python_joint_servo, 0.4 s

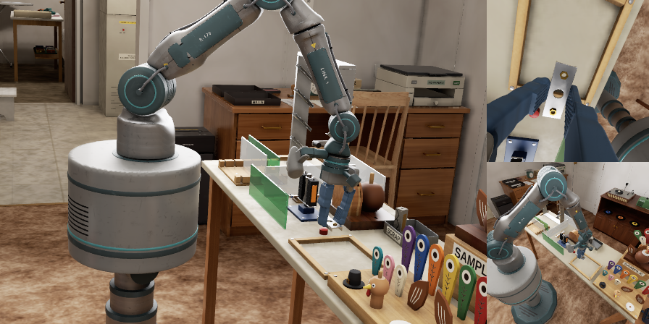R joints 49 43 111 -6 31 -113, 340 -373 75, -10 3 -99, -93 35 11, 29. Torso joints 204. Base. Camera -861 -1468 658, 62 74 -26, 78 -63 7
arm.servo_j([0.850, 0.744, 1.943, -0.107, 0.545, -1.965])
arm.gripper.move(0.029)
torso.move(0.204)
base.move(0.000, 0.000, 0.000)

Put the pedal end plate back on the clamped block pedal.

arm.servo_j([0.731, 0.651, 1.997, -0.071, 0.590, -1.880])
arm.gripper.move(0.024)
